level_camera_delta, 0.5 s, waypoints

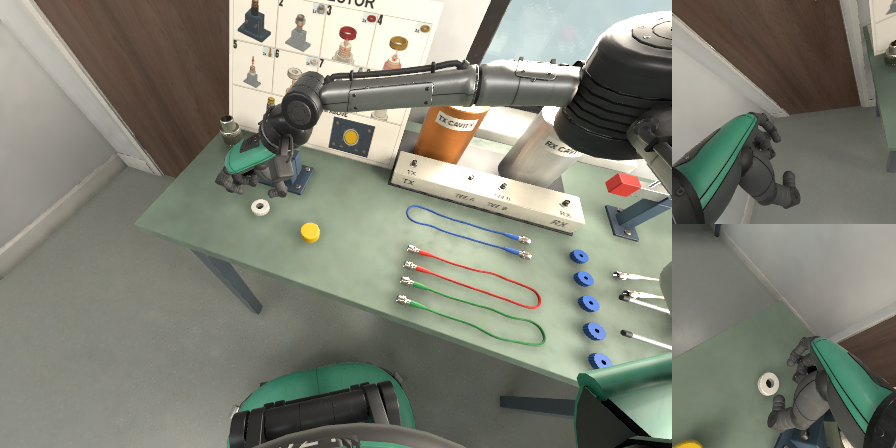R -136 389 309, 0 100 0, -100 0 8, 29, tips 16 17 107, 16 77 107, 6 43 74, -10 40 66, -21 39 59. L -523 208 230, 0 100 0, 26 0 -97, 29, tips 16 -16 107, 16 -77 107, 6 -43 74, -10 -40 66, -22 -39 60. Base. Camera 421, 4 84 54, 100 -4 0

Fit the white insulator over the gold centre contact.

R503535491500500500501t500500500i500500500m500500500r500500500l500501499 L500500500500500500501t500501500i500500500m500500500r500500500l500500500 B500500500
